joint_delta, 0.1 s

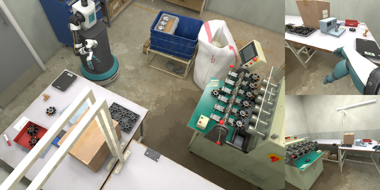R joints 18 23 130 -15 -101 89, 479 -391 894, 59 3 -81, 14 -99 7, 96, tips 15 -9 124, 21 102 125, 4 103 125, -13 103 121, -28 101 104. Torso joints 222. Base. Camera 1651 -1210 2469, -31 43 -85, 82 58 0

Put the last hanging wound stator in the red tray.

R500501500501500501500t500499500i500501500m500500500r500500500l500502499 B501500501
